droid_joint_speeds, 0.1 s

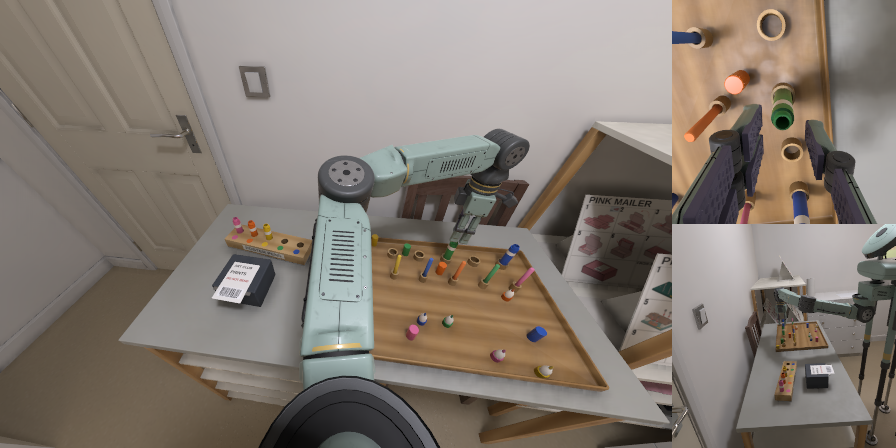R joints -12 105 91 79 75 92 32, 742 -281 132, 0 0 -100, 99 -16 0, 34. Torso joints 604. Base. Camera 239 11 580, 73 10 -67, 13 -99 0

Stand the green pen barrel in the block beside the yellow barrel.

[-0.01, -0.05, 0.04, 0.05, 0.04, -0.06, -0.03, 0.72, -0.001, 0.000, 0.000, 0.00]
